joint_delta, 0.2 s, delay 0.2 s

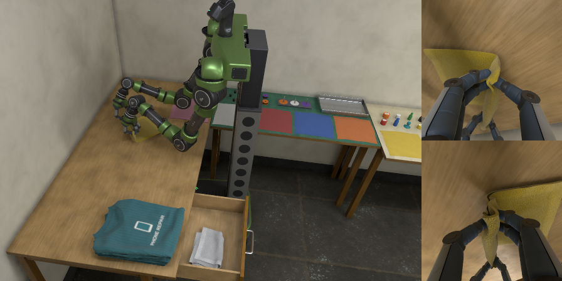R joints 1 21 89 29 -83 149, 617 -159 827, -12 12 -99, -80 -61 3, 3, tips 0 -10 144, 12 11 146, -12 10 146. L joints -31 17 98 -24 -93 -115, 534 -36 831, -4 -24 -97, 80 58 -17, 1, tips 0 9 143, 12 -10 145, -12 -9 146. Torso joints 563. Base. Camera 54 1484 2113, 1 -76 -65, -100 -5 5

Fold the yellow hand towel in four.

R541451586545477495497t500507497i500493497m500493497 L444476553462468539499t500493497i500505497m500505497 B500500500
